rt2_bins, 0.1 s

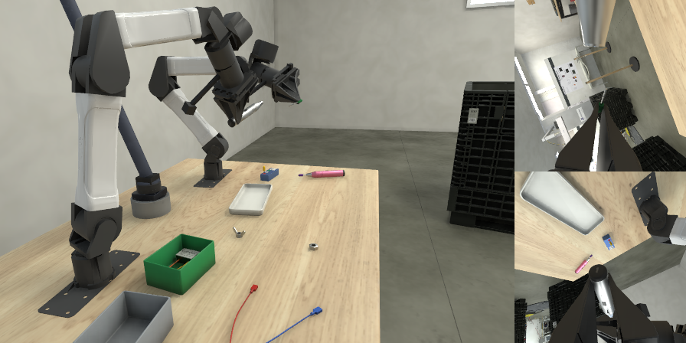R 216 85 1058, 11 61 -78, -90 40 19, 21. L 355 225 1090, 87 -38 -30, -5 54 -84, 6. Camera 502 -761 1194, -25 92 -30, 97 25 -3

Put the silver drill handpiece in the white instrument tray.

0 121 129 133 133 133 117 218 121 128 136 117 119 130 255
